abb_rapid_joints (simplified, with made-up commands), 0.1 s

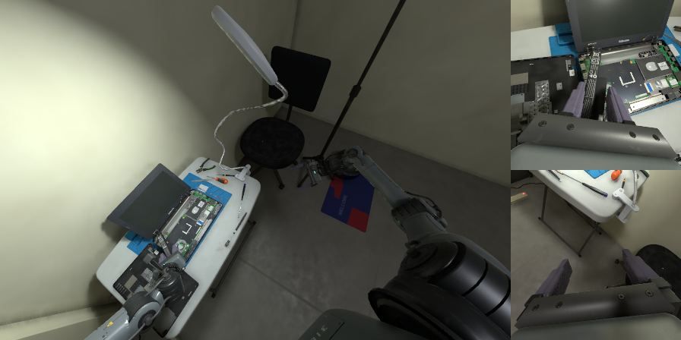R joints -4 49 8 73 -69 5 159, 431 -457 84, 43 56 -71, 90 -25 35, 94. L joints 62 47 -117 110 1 -64 -72, 476 205 88, 69 6 -72, 6 -100 -3, 40. Torso joints 418. Base. Camera 216 -39 856, 42 -30 -85, -58 -81 0
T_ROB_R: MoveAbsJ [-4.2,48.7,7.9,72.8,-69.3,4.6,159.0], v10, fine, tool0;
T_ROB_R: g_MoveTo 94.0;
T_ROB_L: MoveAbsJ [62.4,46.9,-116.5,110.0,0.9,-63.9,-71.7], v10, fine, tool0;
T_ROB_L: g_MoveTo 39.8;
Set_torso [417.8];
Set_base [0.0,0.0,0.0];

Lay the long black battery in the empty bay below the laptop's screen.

T_ROB_R: MoveAbsJ [-4.2,48.7,7.8,72.7,-69.3,4.6,159.0], v10, fine, tool0;
T_ROB_L: MoveAbsJ [66.2,46.2,-119.7,107.7,2.4,-55.9,-77.3], v200, fine, tool0;
T_ROB_L: g_MoveTo 30.0;
Set_base [-0.1,0.1,0.0];
